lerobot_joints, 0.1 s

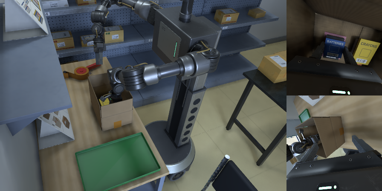R joints 105 65 -118 124 -39 5 -26, 464 -265 240, 21 55 -81, -4 -82 -57, 110. L joints 87 -2 -121 92 -59 -14 1, 487 16 65, 17 -1 -99, -5 -100 0, 57. Torso joints 817. Base. Camera 807 938 1123, -36 -63 -68, -89 45 6
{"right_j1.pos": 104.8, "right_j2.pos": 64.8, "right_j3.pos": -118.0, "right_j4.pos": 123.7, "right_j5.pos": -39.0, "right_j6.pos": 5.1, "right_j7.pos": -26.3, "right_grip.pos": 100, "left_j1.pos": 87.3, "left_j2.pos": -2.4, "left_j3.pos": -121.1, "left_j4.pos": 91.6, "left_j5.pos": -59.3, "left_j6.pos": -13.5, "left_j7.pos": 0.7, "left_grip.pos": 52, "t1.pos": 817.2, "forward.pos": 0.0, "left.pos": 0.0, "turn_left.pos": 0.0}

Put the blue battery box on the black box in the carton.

{"right_j1.pos": 104.8, "right_j2.pos": 64.9, "right_j3.pos": -118.0, "right_j4.pos": 123.7, "right_j5.pos": -38.9, "right_j6.pos": 5.1, "right_j7.pos": -26.3, "right_grip.pos": 100, "left_j1.pos": 86.4, "left_j2.pos": -2.3, "left_j3.pos": -121.5, "left_j4.pos": 91.2, "left_j5.pos": -58.5, "left_j6.pos": -14.5, "left_j7.pos": 0.3, "left_grip.pos": 62, "t1.pos": 817.2, "forward.pos": -0.1, "left.pos": 0.0, "turn_left.pos": 0.0}
